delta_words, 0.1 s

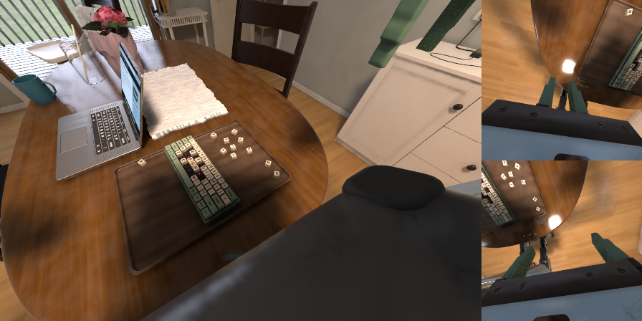R 238 83 266, 0 100 0, 88 0 48, 110. L -355 169 26, 0 100 -1, 81 0 58, 25. Base. Camera 429, 0 79 61, 100 0 0

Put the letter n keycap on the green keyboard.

R right 1 down 1 tipaway 0 L right 0 tipaway 0
